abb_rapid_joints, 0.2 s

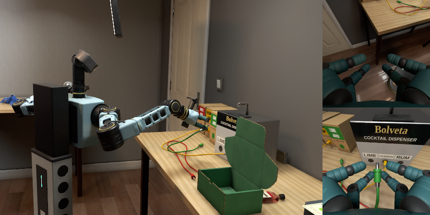R joints 96 134 -75 127 -94 44 -77, 373 -568 200, 86 -25 -44, -28 -96 0, 32, tips 19 -24 109, 19 24 109, -19 16 132, -19 -11 132. L joints 116 121 -93 138 -54 66 -124, 351 282 154, 50 -65 -57, -79 -61 0, 34, tips 19 25 110, 19 -25 109, -19 -21 131, -19 21 131. Torso joints 603. Base. Camera -847 -1389 546, 73 66 -18, 68 -74 4
T_ROB_R: MoveAbsJ [96.1,134.3,-75.5,127.0,-94.1,44.4,-77.0], vmax, fine, tool0;
T_ROB_R: g_MoveTo 32.4;
T_ROB_R: Set_thumb [18.6,-24.5,109.2];
T_ROB_R: Set_index [18.6,24.1,109.2];
T_ROB_R: Set_middle [-18.6,15.7,132.3];
T_ROB_R: Set_ring [-18.6,-10.8,132.0];
T_ROB_L: MoveAbsJ [115.5,121.0,-92.7,137.7,-54.0,65.9,-124.4], vmax, fine, tool0;
T_ROB_L: g_MoveTo 33.5;
T_ROB_L: Set_thumb [18.6,25.0,109.6];
T_ROB_L: Set_index [18.6,-24.8,109.0];
T_ROB_L: Set_middle [-18.6,-21.4,130.8];
T_ROB_L: Set_ring [-18.6,20.7,131.0];
Set_torso [603.4];
Set_base [0.0,0.0,0.0];

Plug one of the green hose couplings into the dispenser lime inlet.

T_ROB_R: MoveAbsJ [96.0,134.3,-75.5,127.0,-94.1,44.5,-77.0], vmax, fine, tool0;
T_ROB_R: Set_thumb [18.6,-24.2,108.9];
T_ROB_R: Set_index [18.6,24.9,108.7];
T_ROB_R: Set_middle [-18.6,1.3,126.7];
T_ROB_R: Set_ring [-18.6,3.0,126.0];
T_ROB_L: g_MoveTo 33.3;
T_ROB_L: Set_thumb [18.6,25.0,109.7];
T_ROB_L: Set_index [18.6,-25.0,109.1];
T_ROB_L: Set_middle [-18.6,-22.1,130.4];
T_ROB_L: Set_ring [-18.6,21.3,130.4];
Set_base [-0.1,0.1,0.0];
